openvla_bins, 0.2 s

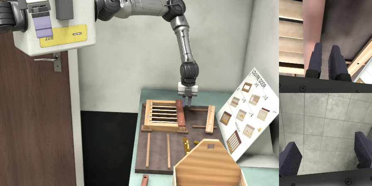R -248 -164 887, 11 94 33, 28 29 -91, 94. L 236 51 1719, -2 92 39, 100 6 -7, 15. Base. Camera 840, 2 -92 -40

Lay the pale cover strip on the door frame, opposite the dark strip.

128 128 128 128 128 128 255 164 129 124 128 138 133 115 128 128 128
